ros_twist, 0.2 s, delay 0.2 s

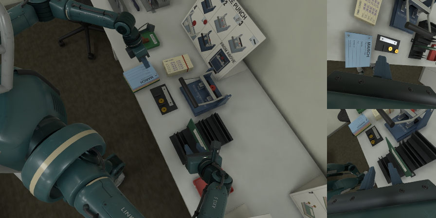R 333 -426 973, 39 56 -73, 72 -68 -13, 35. L 499 -65 980, 7 -39 -92, -44 -84 32, 0. Base. Camera 113 -405 1745, 33 19 -93, 61 -79 5

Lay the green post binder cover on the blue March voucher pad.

right_twist: {linear: {x: -0.008, y: -0.039, z: -0.021}, angular: {x: -0.18, y: -0.02, z: 0.33}}
right_gripper: {position: 0.036}
left_twist: {linear: {x: -0.009, y: -0.006, z: 0.005}, angular: {x: -0.05, y: 0.05, z: 0.00}}
left_gripper: {position: 0.000}
cmd_vel: {linear: {x: 0.000, y: 0.000}, angular: {z: 0.00}}
